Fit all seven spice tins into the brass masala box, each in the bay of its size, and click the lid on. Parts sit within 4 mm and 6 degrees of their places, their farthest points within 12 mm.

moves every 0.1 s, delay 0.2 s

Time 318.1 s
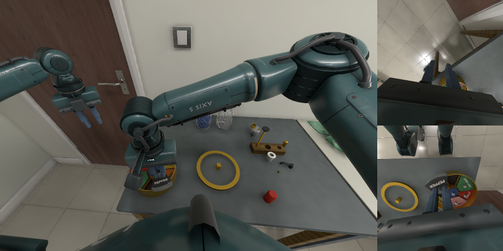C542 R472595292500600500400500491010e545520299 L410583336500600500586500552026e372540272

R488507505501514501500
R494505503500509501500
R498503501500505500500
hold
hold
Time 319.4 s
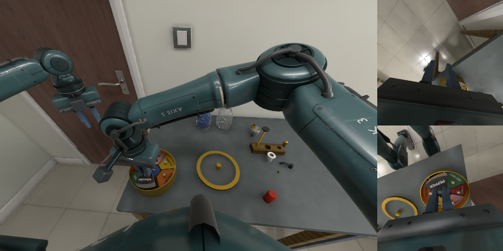C542 R462600295500600500402500520010e535523298 L410584336500600500586500552026e372540272

R500519499
R500519498
R500517499
R500513500
R500511500
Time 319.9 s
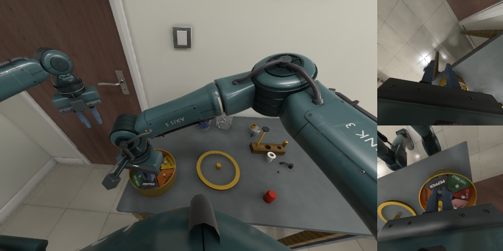C542 R463608295500600500402500521010e535527298 L410584336500600500585500552026e372540272

R500510500
R500509500
R500508500
R500505500
hold
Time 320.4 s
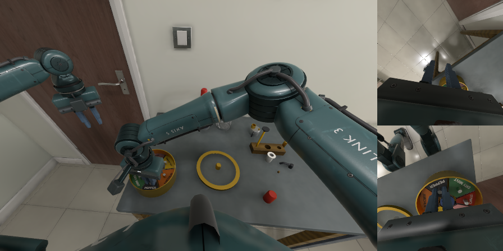C542 R463615295500600500402500521010e534531299 L410584336500600500586500552026e372540272

hold
R500502500500500500516
hold
hold
hold
hold
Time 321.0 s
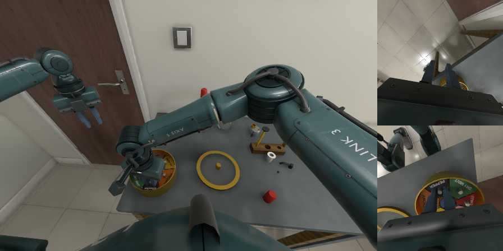C542 R463616295500600500402500521020e533532299 L410584336500600500586500552026e372540272

hold
R500498500
R500494500
R502487500
R505480501
R513478504
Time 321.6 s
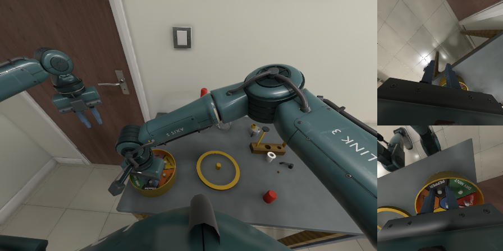C542 R463615295500600500402500521026e534531299 L410583336500600500586500552026e372540272

R524481507
R535487511500500500511
R544492513
R550496514499501500500
R551498515
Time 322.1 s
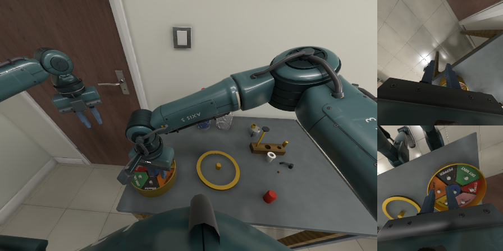C542 R473605298500600500402500521027e545524300 L410584336500600500586500552026e372540272

R551500515
R551501515
R551501515
R550502515
R545504514
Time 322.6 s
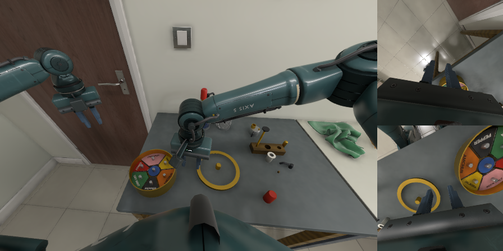C542 R500604306500600500402500522037e571522298 L410584336500600500586500552026e372540272

R539508511500501500500
R529512509e519503491
R520515506e510504495
R511514504e504507499
R505511501
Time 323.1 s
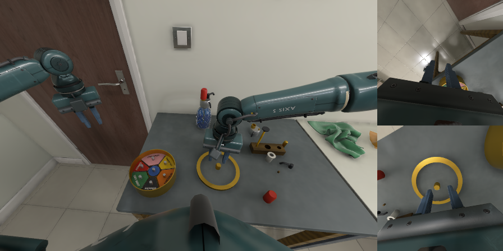C542 R522608313499600500403499523037e590524291 L410583336500600500586500552026e372540272

R501507500
R500503500
hold
hold
hold
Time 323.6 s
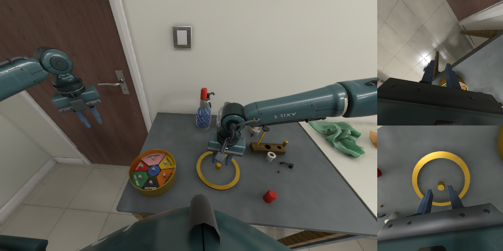C542 R526612313500600500403500523037e591526291 L410583336500600500585500552026e372540272

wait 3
R499506501
R499512501
R499517501
R499518500
R500516500
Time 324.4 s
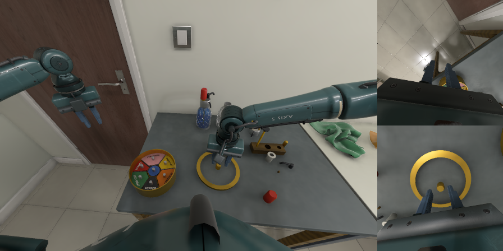C542 R525616314500600500403500523037e591527291 L410583336500600500586500552026e372540272

R500511500
R500505501
R500502500
hold
R500500500500501500463
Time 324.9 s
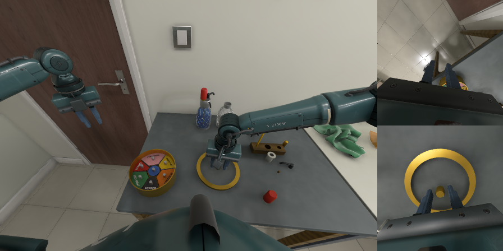C542 R525622314500600500403500523037e589531293 L410583336500600500586500552026e372540272

hold
hold
hold
hold
hold
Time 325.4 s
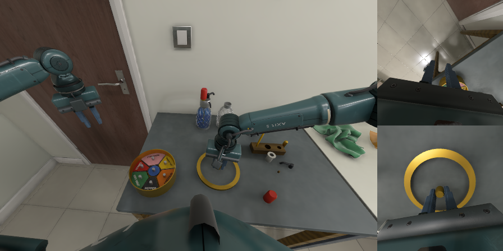C542 R525622314500600500403500524021e589531293 L410583336500600500586500552026e372540272

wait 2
R500496500
R500490499
R498480500
R496472500
R491465499
R483464498
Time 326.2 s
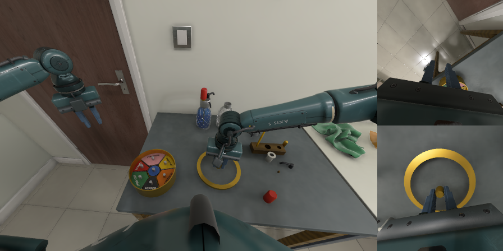C542 R525618314500600500403500524020e590529292 L410583336500600500586500552026e372540272

R470471496e476482507
R459480496
R451488495
R448493495500499500500
R447497494
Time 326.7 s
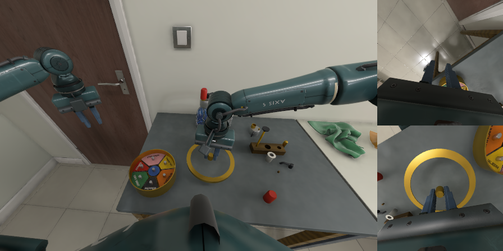C542 R513603313500600500403500524020e582521294 L410583336500600500586500552026e372540272

R447498494
R447499494
R449499495
R455500495
R461500496
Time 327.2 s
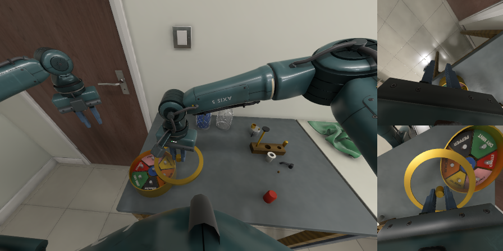C542 R484601309500600499403500523020e556522300 L410583336500600500586500552026e372540272

R470501497
R477502498
R485503499
R492503499
R497501500
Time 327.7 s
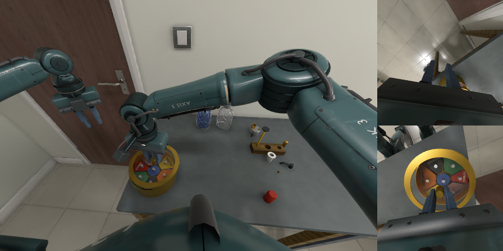C542 R465602307500600500403500523020e538526299 L410583336500600500586500552026e372540272

R499500500
hold
hold
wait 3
R501502501
R501506502
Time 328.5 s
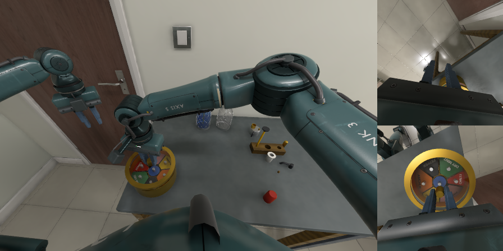C542 R463603307500600500403500523020e536527299 L410583336500600500586500552026e372540272

R501509502
R500509500
R500509499
R500508500
R500508501
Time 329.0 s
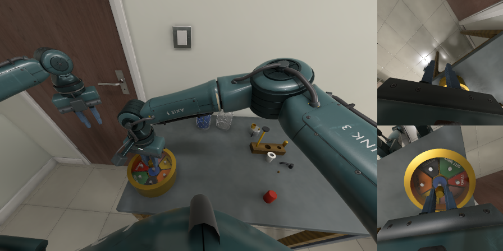C542 R463607307500600500403500523020e535529299 L410583336500600500585500552026e372540272

R500508500
R500510500
R500515500
R500518500
R500521501
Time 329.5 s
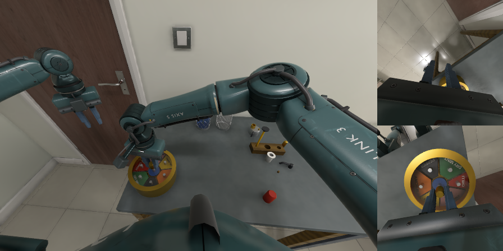C542 R463609308499600500403500523020e535531299 L410583336500600500586500552026e372540272

R500522500
hold
hold
R500513500
R500507500
R500502500
